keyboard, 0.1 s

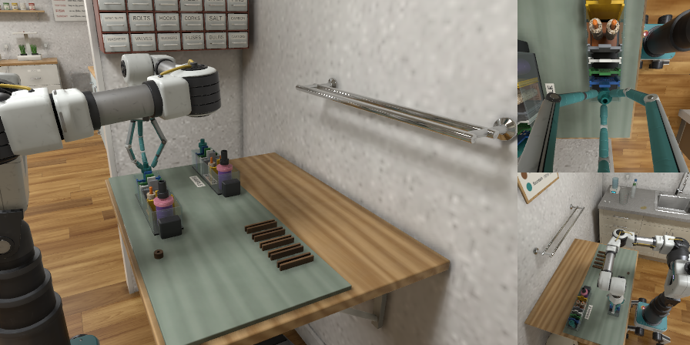R -348 429 1130, -1 100 0, -100 -1 6, 27, tips 0 -20 199, 17 10 199, -17 10 199. Base. Camera 1332, 0 38 93, 100 0 0

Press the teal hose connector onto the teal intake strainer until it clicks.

> r9 s1
